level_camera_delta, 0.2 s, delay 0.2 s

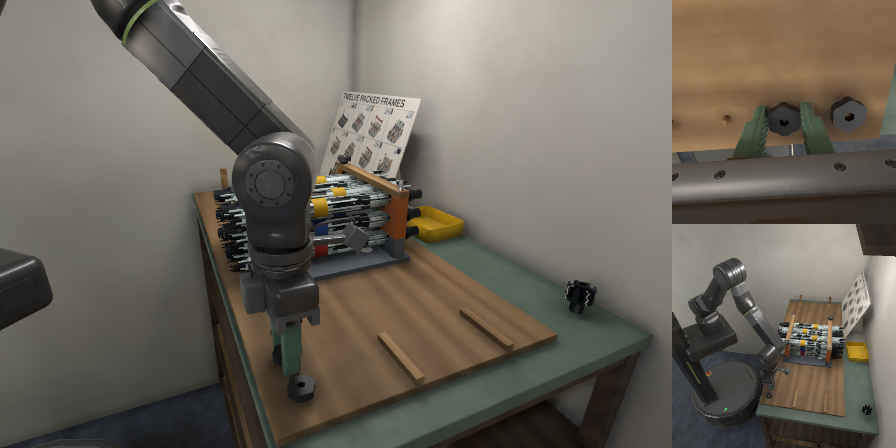R -58 318 370, 0 100 0, 41 0 -91, 31. Base. Camera 343, 0 37 93, 100 -1 0

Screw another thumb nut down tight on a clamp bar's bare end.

R503449503500496500490 B500500500
